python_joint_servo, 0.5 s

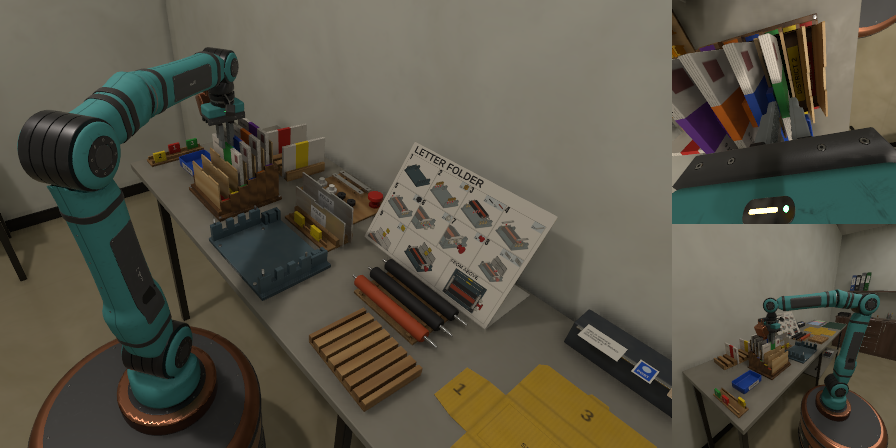R joints -33 -12 108 0 83 -52, 460 258 187, 0 0 -100, -100 8 0, 16. Camera -162 -809 802, 58 56 -59, 72 -69 6
arm.servo_j([-0.576, -0.205, 1.893, -0.002, 1.452, -0.915])
arm.gripper.move(0.016)

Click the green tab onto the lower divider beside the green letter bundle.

arm.servo_j([-0.579, -0.201, 1.862, -0.002, 1.479, -0.911])
